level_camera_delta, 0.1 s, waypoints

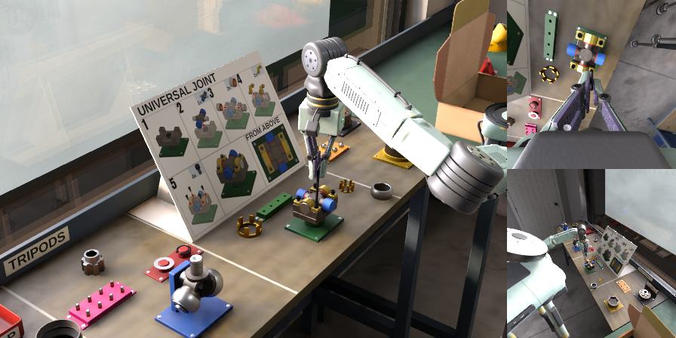R 138 710 1272, 0 100 0, 94 0 -34, 4. Base. Camera 876, 0 49 87, 100 0 0

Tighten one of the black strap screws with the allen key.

R501500498500556500496 B500500500
